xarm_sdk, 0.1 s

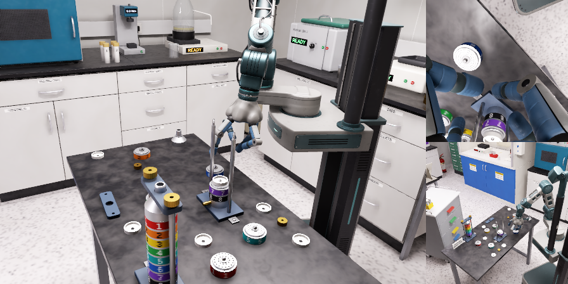R 340 247 111, 13 6 -99, -40 92 0, 47, tips 0 -33 128, 3 0 153, 0 33 127, -87 0 158. Base. Camera 539 1201 573, -11 -90 -42, -99 11 4
arm.set_servo_cartesian([340.0, 246.7, 110.5, 179.8, 8.1, -156.7])
arm.set_gripper_position(248)
arm.move_thumb(0.0, -33.1, 128.4)
arm.move_index(3.4, 0.0, 152.8)
arm.move_middle(0.0, 32.7, 127.4)
arm.move_ring(-87.2, 0.0, 157.8)
base.move(0.0, 0.0, 0.0)

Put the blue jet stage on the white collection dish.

arm.set_servo_cartesian([358.6, 210.0, 112.0, 179.9, 6.8, -156.7])
arm.move_thumb(0.0, -33.1, 128.3)
arm.move_index(3.5, 0.0, 152.9)
arm.move_middle(0.0, 32.8, 127.3)
arm.move_ring(-86.9, 0.0, 157.9)
